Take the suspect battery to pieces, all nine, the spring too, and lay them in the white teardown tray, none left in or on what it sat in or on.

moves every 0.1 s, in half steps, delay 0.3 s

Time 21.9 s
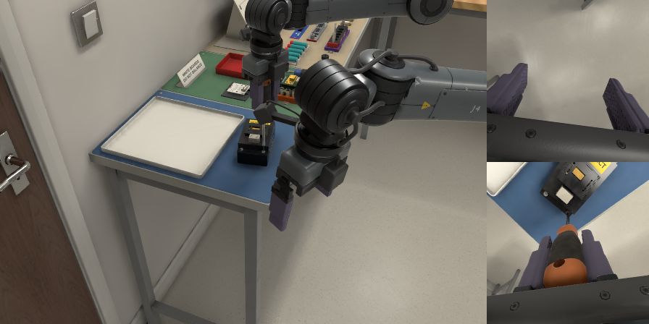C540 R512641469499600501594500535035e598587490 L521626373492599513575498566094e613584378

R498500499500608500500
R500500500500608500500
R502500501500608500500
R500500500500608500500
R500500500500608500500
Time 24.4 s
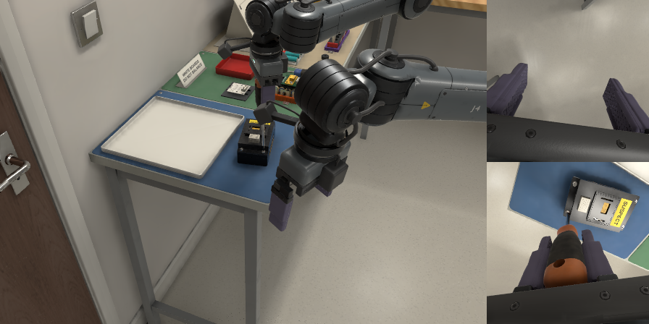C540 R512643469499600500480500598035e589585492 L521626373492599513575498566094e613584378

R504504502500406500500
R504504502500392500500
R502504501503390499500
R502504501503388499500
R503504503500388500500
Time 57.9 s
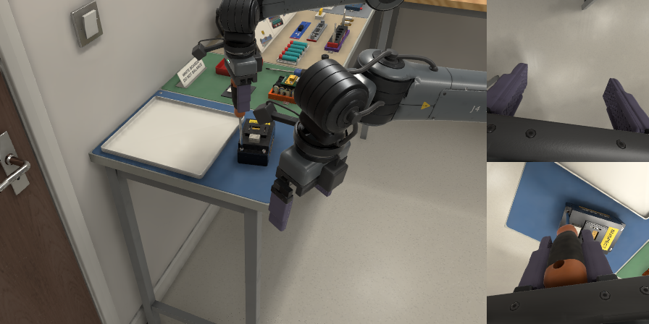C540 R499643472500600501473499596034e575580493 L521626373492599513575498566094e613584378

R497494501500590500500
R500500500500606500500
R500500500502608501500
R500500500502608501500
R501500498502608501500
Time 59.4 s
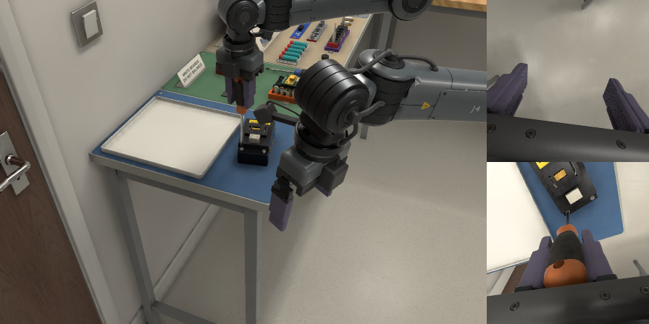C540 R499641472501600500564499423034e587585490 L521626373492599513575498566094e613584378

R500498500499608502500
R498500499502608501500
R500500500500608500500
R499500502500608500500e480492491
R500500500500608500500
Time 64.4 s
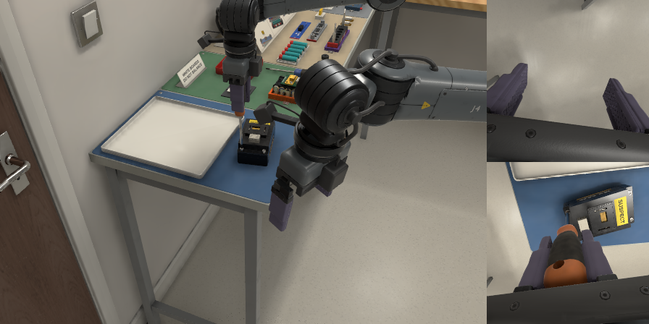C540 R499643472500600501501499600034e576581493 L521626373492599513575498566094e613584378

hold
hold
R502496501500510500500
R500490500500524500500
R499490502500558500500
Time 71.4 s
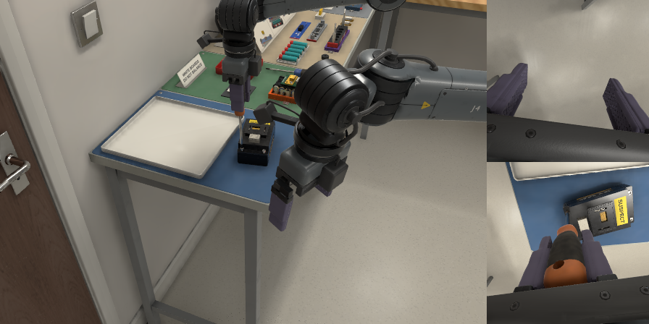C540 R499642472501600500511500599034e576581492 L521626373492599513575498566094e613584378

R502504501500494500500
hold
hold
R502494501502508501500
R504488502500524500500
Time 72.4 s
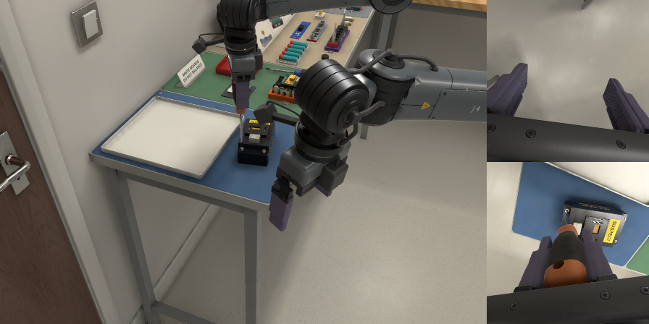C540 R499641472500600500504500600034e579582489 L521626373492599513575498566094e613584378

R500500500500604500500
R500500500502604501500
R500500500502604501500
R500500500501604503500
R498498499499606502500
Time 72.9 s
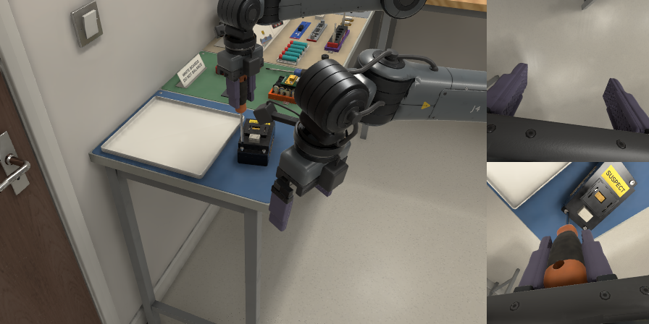C540 R499641472501600500592499540034e585584489 L521626373492599513575498566094e613584378

R500498500500606500500
R500500500500604500500
R500500500500604500500
R500500500500606500500
R500500500500606500500
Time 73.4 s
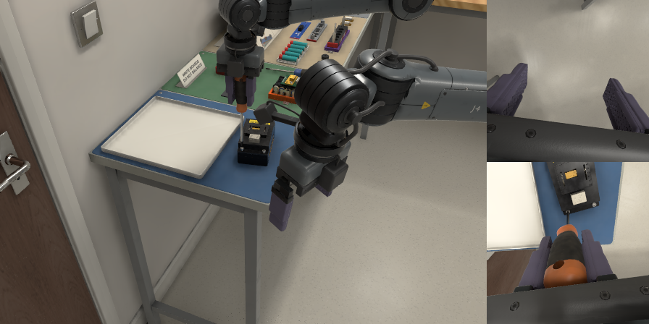C540 R499640472500600500588500452034e588585490 L521626373492599513575498566094e613584378

R500500500500604500500
R500500500502604501500
R498498499502604501500
R499488502500606500500
R500478504500606500500
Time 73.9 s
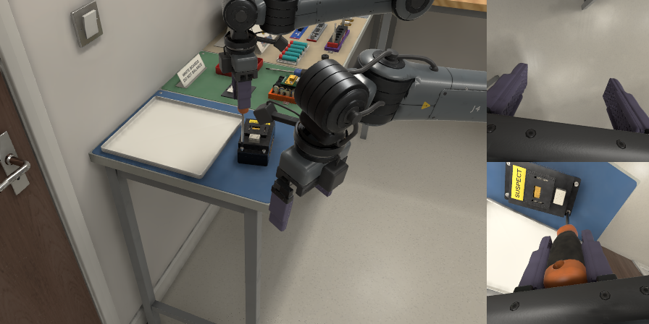C540 R499641472500600500496500400034e587585491 L522626373492599513575498566094e613584378

R502474516500604500500
R506476533500604500500
R509486550500606500500e486496533
R512494559500606500500
R513498562500604500500
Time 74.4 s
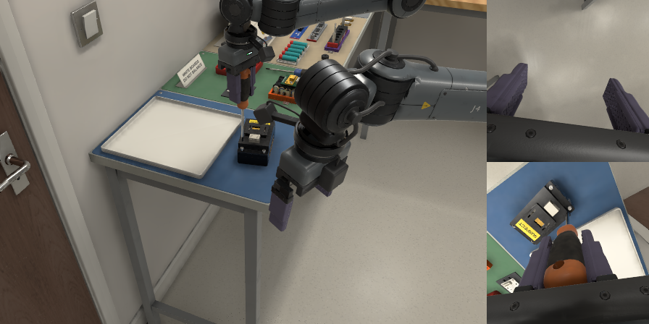C540 R499636475500600500418500442034e584584494 L521626373492599513575498566094e613584378

R514500565500604500500
R512500564500604500500e506500531
R511500561501604498500e517502522
R512506555501606498500e518504514
R511512546502606501500e514504504
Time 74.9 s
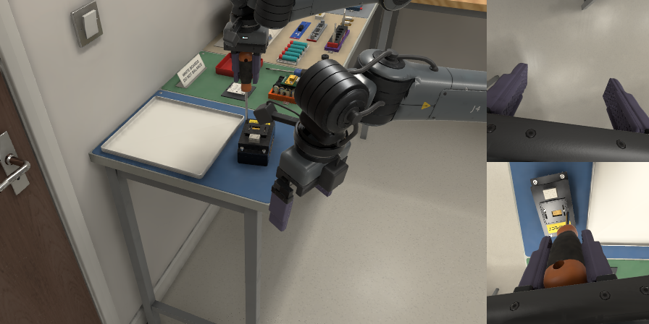C540 R503635491499600500408500539034e583583504 L521626373492599513575498566094e613584378

R505516524502604501500e506504492
R501518507502606501500e500502485
R500512500500606500500e498502490
R500502500500598500500e494500500
R500500500500560500500
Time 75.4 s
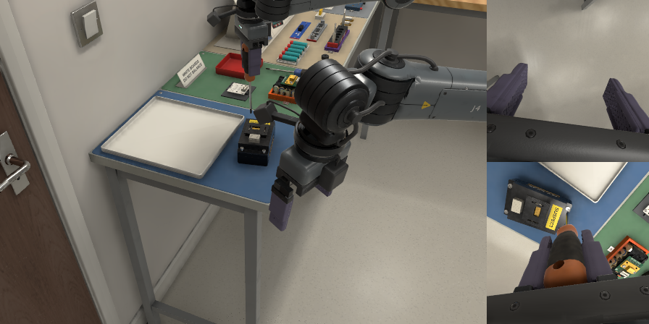C540 R505638503500600500485500599034e586584504 L521626373492599513575498566094e613584378

hold
R500500500500502500500
hold
hold
R498510499500500500500
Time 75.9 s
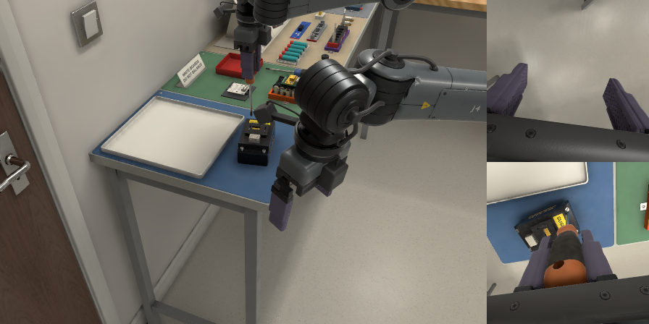C540 R506639503500600500541500591034e585584503 L522626373492599513575498566094e613584378

R498522499
R499522497
R500514500
R501508503500498500500
R502506501500494500500
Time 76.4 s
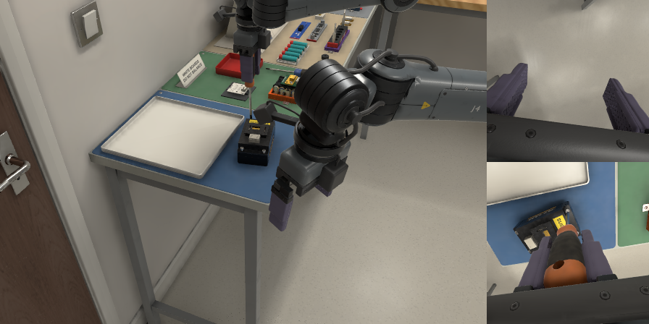C540 R505643502500600500541500591034e585584499 L522626373492599513575498566094e613584378

R503504499500486500500
R503504499500474500500
R502504501500454500500
R502504501501434498500
R503504499501412498500
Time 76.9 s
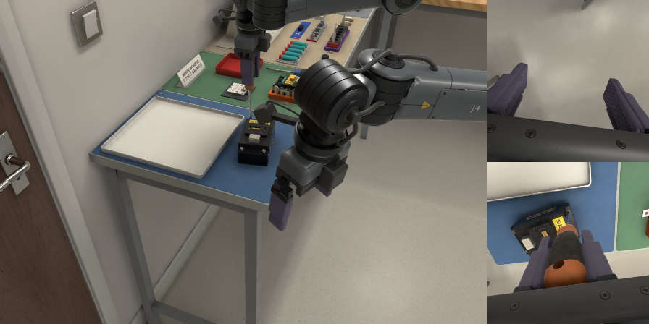C540 R505643503500600500531500595034e586584497 L521626373492599513575498566094e613584378

R503504499502404501500
R504504500502438501500
R504504502501478498500
hold
hold
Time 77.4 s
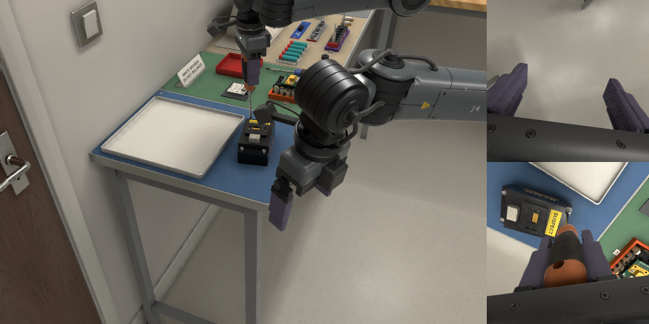C540 R505643503500600500462499593034e590586498 L521626373492599513575498566094e613584378

R502502501500454500500
R502502501500408500500
R502502501502394501500
R502502501503394499500
R501502503503392499500
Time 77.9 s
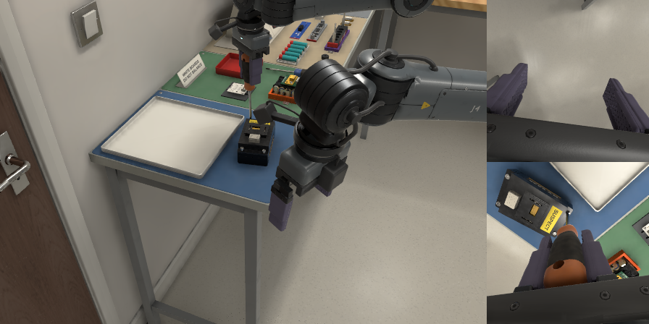C540 R505643503500600500426500567034e592586497 L521626373492599513575498566094e613584378

R501502503503392499500
R501502503502394501500
R501502503500394500500
R499502502502392501500
R500502500502392501500
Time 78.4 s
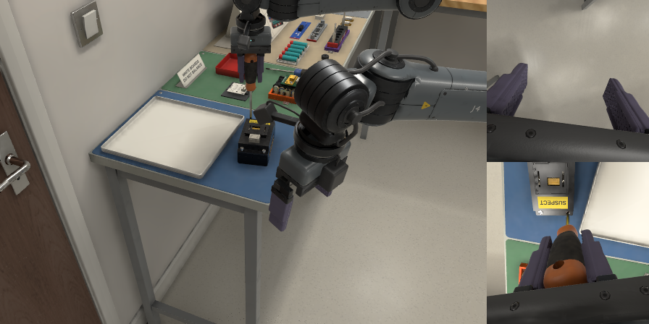C540 R505643503500600499404499471034e595587496 L521626373492599513575498566094e613584378

R500502500502392501500
R500502500502392501500
R499502502502394501500
R499502502500394500500
R500502500502392501500
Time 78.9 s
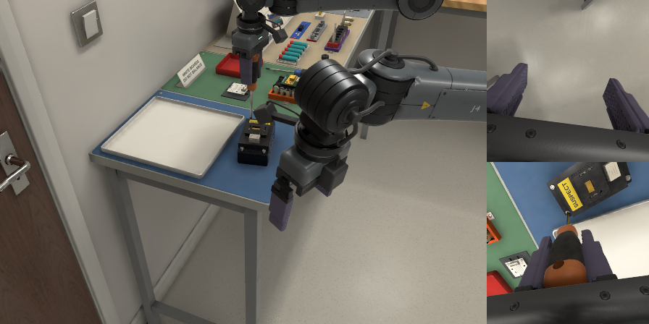C540 R505643503500600500466500406034e595587495 L521626373492599513575498566094e613584378

R500502500502392501500
R500502500500392500500e477496503
R500502500500392500500
R500502500502394501500
R500502500500394500500
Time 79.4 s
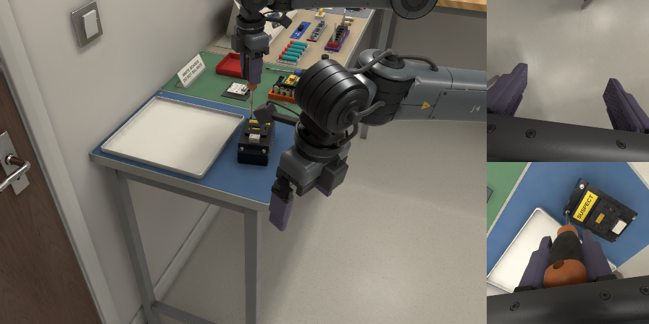C540 R505643503500600500563499422034e591586495 L521626373492599513575498566094e613584378

R500502500500392500500
R501502498500392500500
R500502500500394500500e495498507
R500502500500394500500e503500503
R503502499500394500500e503502503
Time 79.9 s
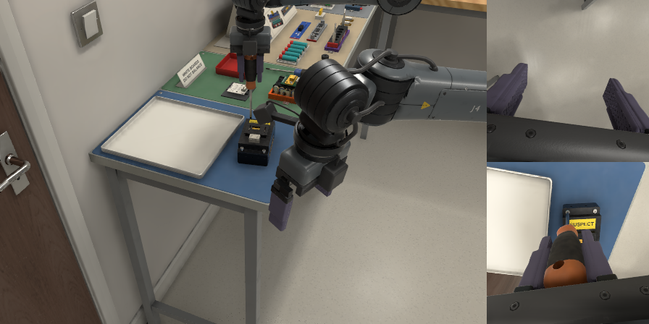C540 R505643503500600500599500514034e585584496 L521626373492599513575498566094e613584378

R502502501500392500500e502502501
R502502501500392500500e501500503
R502502501501394498500e501500503
R500502500501394498500e498500504
R502502501501400498500e495498502
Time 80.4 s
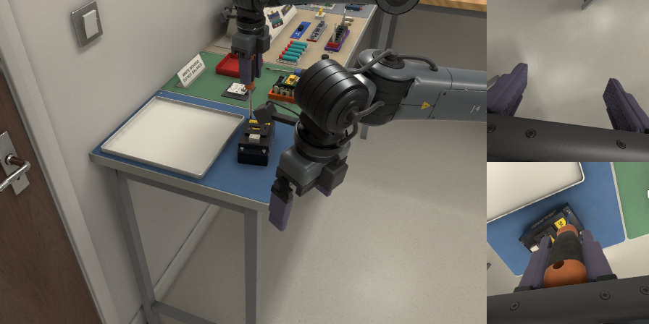C540 R505643503500600500539500592034e585584496 L521626373492599513575498566094e613584378

R502502501500438500500
hold
R502502501501498498500
hold
hold
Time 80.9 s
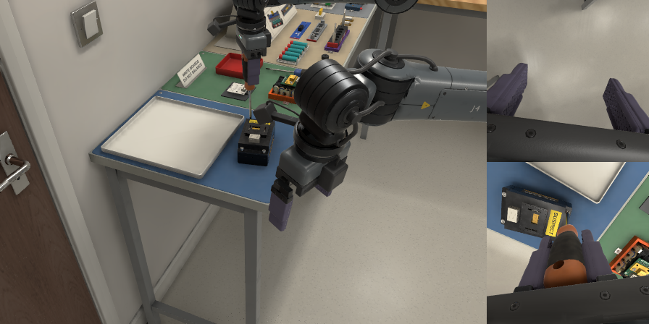C540 R505643503499600500472500596034e585584497 L521626373492599513575498566094e613584378

R501494503500510500500
R499488502500526500500
R497490501500560500500
R498496499500592500500
R500500500500606500500
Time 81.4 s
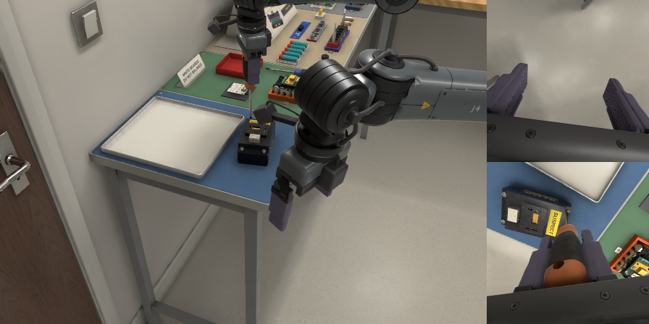C540 R505642503500600500487500599034e585584495 L522626373492599513575498566094e613584378

R500498500502608501500
R500498500502608501500
R500500500499608502500
R500500500499608502500
R500500500500608500500
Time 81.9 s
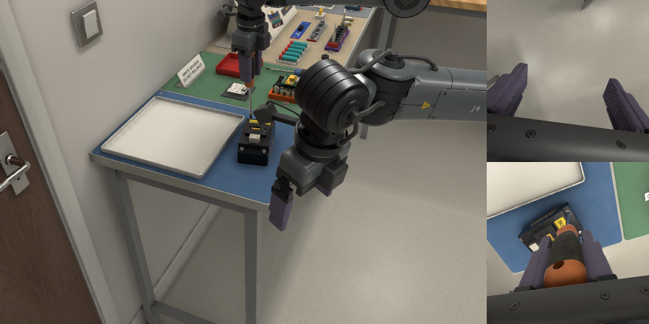C540 R505641503500600501577499563034e590586494 L521626373492599513575498566094e613584378

R500500500500608500500
R500498500502608501500
R500500500502608501500
R500500500500608500500
R500500500500608500500
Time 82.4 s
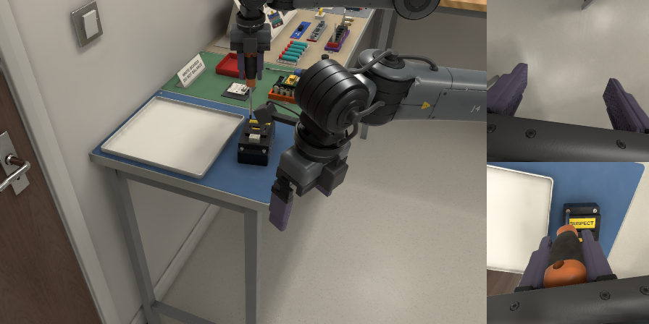C540 R505641503500600501597500475034e595586495 L521626373492599513575498566094e613584378

R500500500500608500500
R500500500500608500500
R498500499500608500500
R498498499500608500500
R499498502500608500500
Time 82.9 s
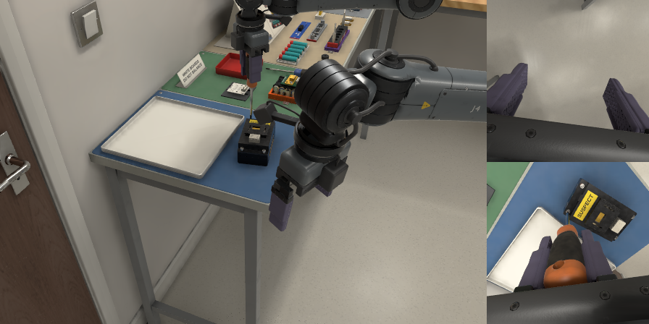C540 R505642503501600500526500404034e595587497 L522626373492599513575498566094e613584378

R499500502500608500500
R500500500500608500500
R500500500502608501500
R500500500502608501500
R500500500500608500500
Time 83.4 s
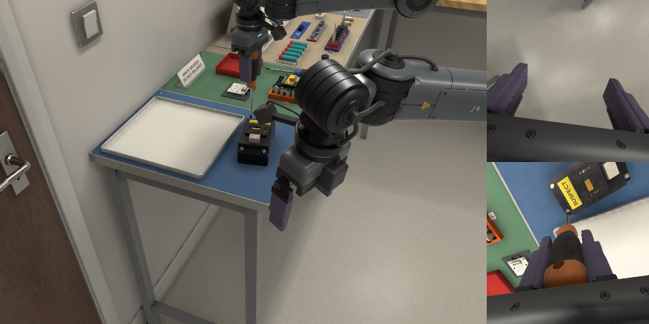C540 R505641503500600500430500429034e593586498 L521626373492599513575498566094e613584378

R500498500500608500500e470494505
R500500500500608500500
R498500499500608500500
R500500500500608500500e490498502
R500498500500608500500e504502502
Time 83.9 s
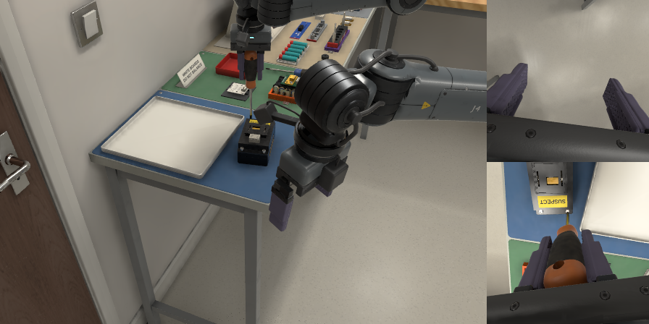C540 R505642503500600500406500535034e587584499 L521626373492599513575498566094e613584378

R502500501500608500500e504502500
R500500500500602500500e501500498
R500506500500564500500
R500510500
R500508500500494500500
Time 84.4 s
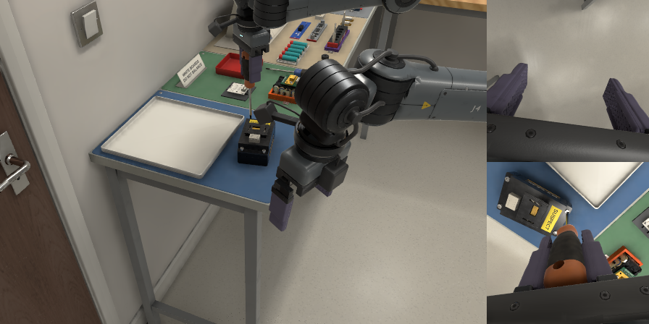C540 R505642503500600500476500597034e586584499 L521626373492599513575498566094e613584378

R502504501500476500500
R502502501500442500500
R503502499502408501500
R502502501503392499500
R502502501501390498500
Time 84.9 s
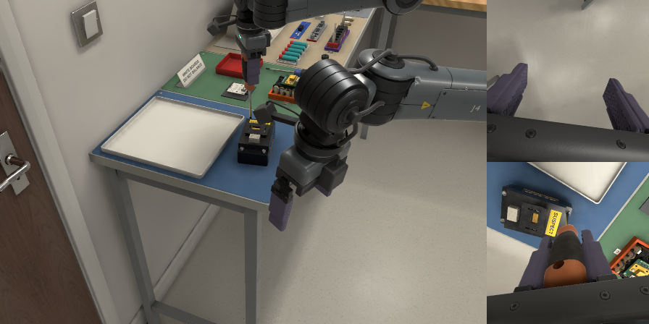C540 R505643503500600500450500587034e587584497 L521626373492599513575498566094e613583378

R501502503501390498500
R502502501502390501500
R502502501502392501500
R499502502503392499500
R499502502503390499500
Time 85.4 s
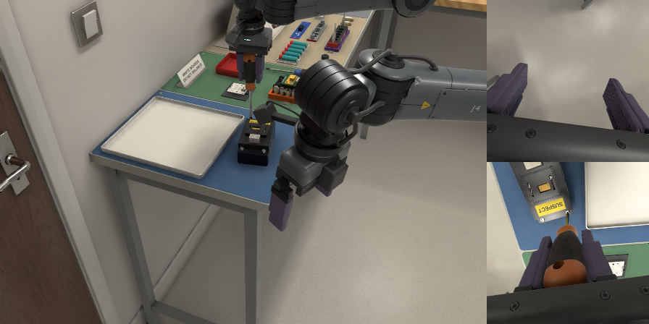C540 R505643503499600500400499500034e593586497 L522626373492599513575498566094e613583378

R499502502502390501500
R499502502500392500500
R499502502502392501500
R500502500502390501500
R500502500502390501500
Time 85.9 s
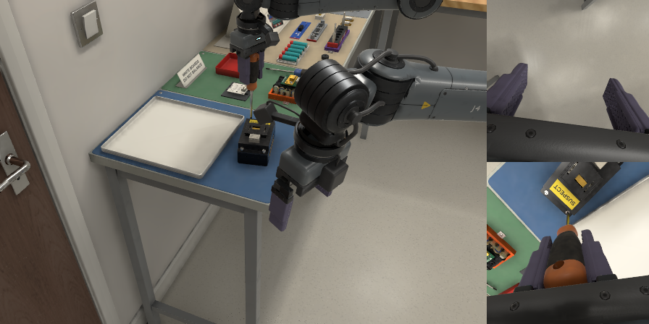C540 R505643503500600499441499419034e595586496 L522626373492599513575498566094e613583378

R500502500502392501500
R499502502500392500500
R499502502500390500500
R498502499502390501500
R500502500502390501500
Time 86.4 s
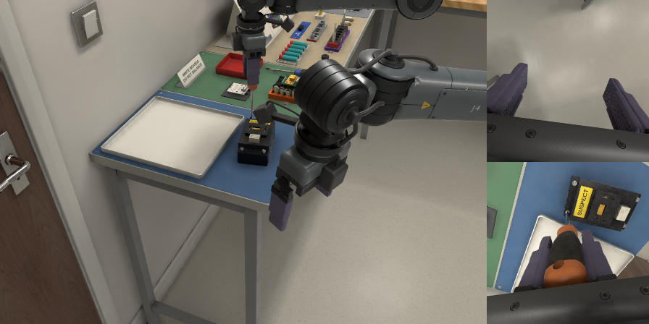C540 R505643503500600499540499409034e595586495 L521626373492599513575498566094e613583378

R500502500500390500500
R500502500500392500500
R500502500500392500500
R500502500500390500500
R500502500500392500500
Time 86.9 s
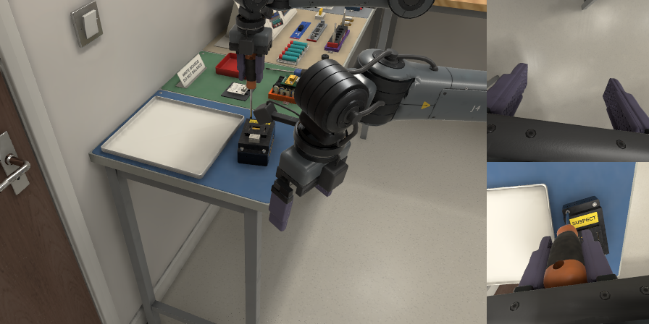C540 R505643503500600500599500489034e591586495 L521626373492599513575498566094e613583378

R500502500500392500500
R500502500500390500500e487498505
R500502500500392500500e498500504
R501502498500392500500e503502503
R500502500500390500500e500500504
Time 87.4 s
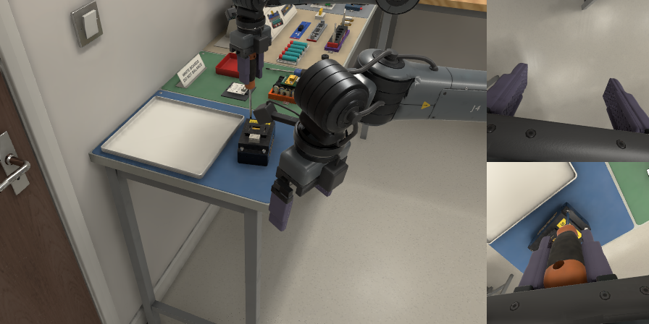C540 R505643503500600500558500581034e585584496 L521626373492599513575498566094e613584378

R502502501500398500500e498500506
R502502501500438500500
hold
hold
R500494500503510499500
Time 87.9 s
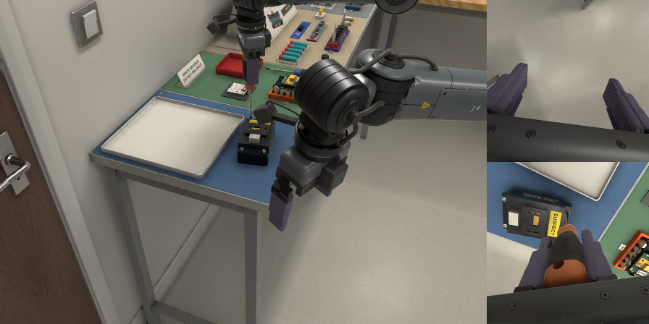C540 R505643503500600500473500596034e585584496 L521626373492599513575498566094e613583378

R500488500500524500500
R498490499500560500500
R498496499500594500500
R500498500502606501500
R499498502502608501500
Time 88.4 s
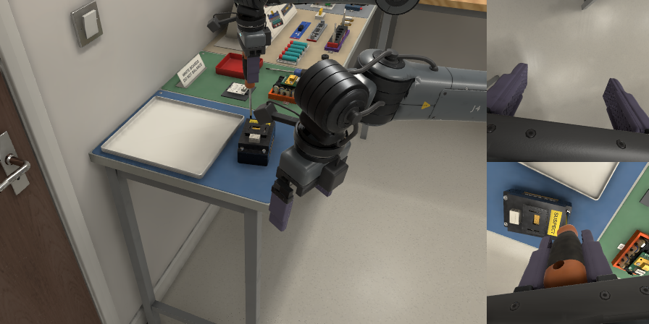C540 R505641503500600500505500600034e585584494 L521626373492599513575498566094e613583378

R500500500500608500500
R500500500499608502500
R500500500501608503500
R500500500502608501500
R500500500500608500500
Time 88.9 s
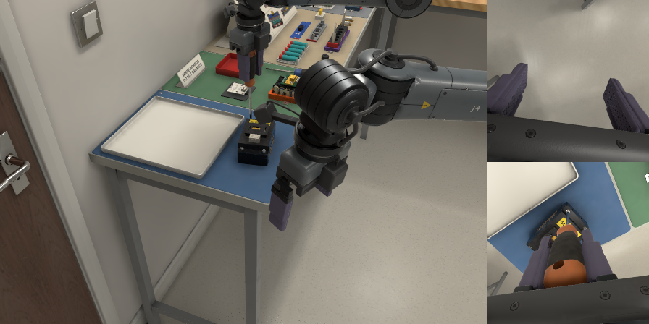C540 R505641503500600500589500546034e591586494 L522626373492599513575498566094e613583378

R498500499500608500500
R500500500500608500500
R500500500500608500500
R500500500500608500500
R499498502502608501500
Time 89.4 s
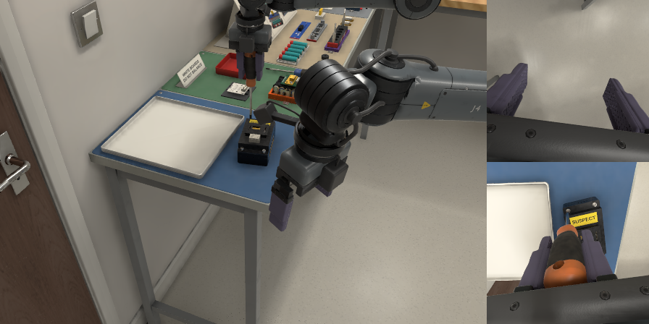C540 R505641503500600500589500455034e595586495 L521626373492599513575498566094e613583378

R499498502502608501500
R500500500500608500500
R501500498500608500500
R500500500500608500500
R499500502500608500500
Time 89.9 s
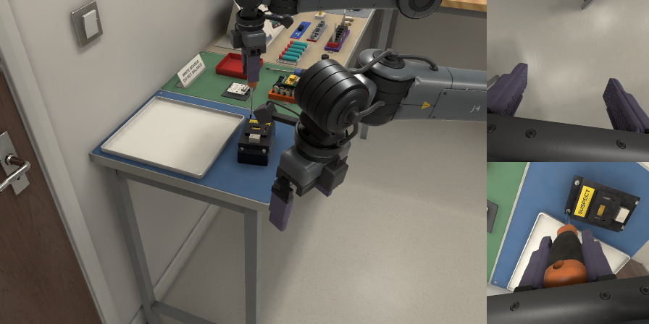C540 R505641503500600500506500400034e595586497 L522626373492599513575498566094e613583378

R498500499500608500500
R498500499500608500500
R500498500500608500500
R500498500502608501500
R500500500502608501500
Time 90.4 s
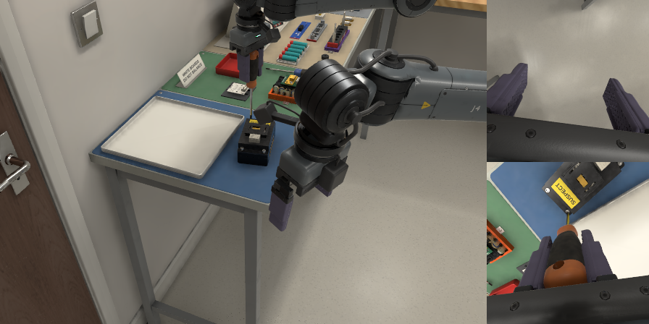C540 R505641503500600500411500454034e592586498 L521626373492599513575498566094e613583378

R500500500500608500500e470492505
R500500500500608500500
R500500500500608500500e488498503
R500500500500608500500e502502501
R502500501500608500500e502500501
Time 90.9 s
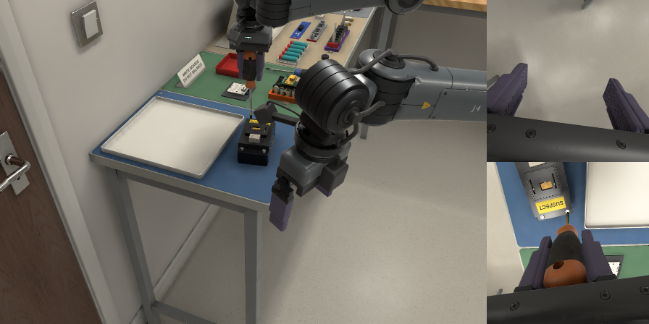C540 R505641503500600500416499554034e585584500 L521626373492599513575498566094e613584378

R500500500500602500500e501500498
R500506500500562500500
R500510500
R500506500500494500500
R500504500500478500500
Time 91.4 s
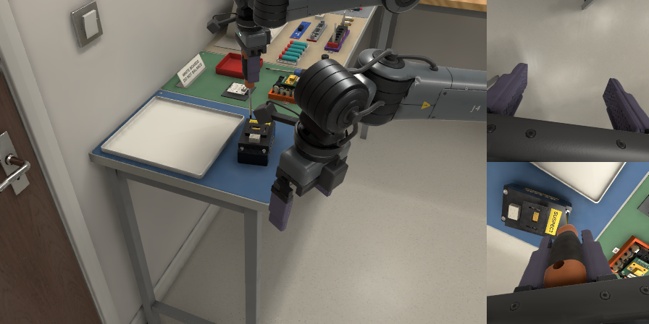C540 R505642503500600500479500598034e586584499 L521626373492599513575498566094e613583378

R502502501500442500500
R502502501500408500500
R502502501500394500500
R500502500502390501500
R500502500502390501500
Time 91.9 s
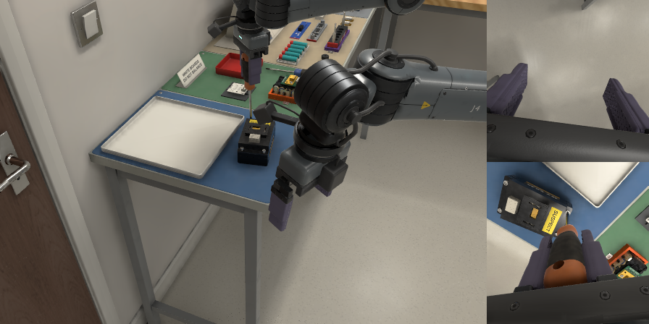C540 R505643503500600500441500581034e588585498 L522626373492599513575498566094e613583378

R501502503500390500500
R499502502502390501500
R500502500502390501500
R500502500502390501500
R499502502502390501500
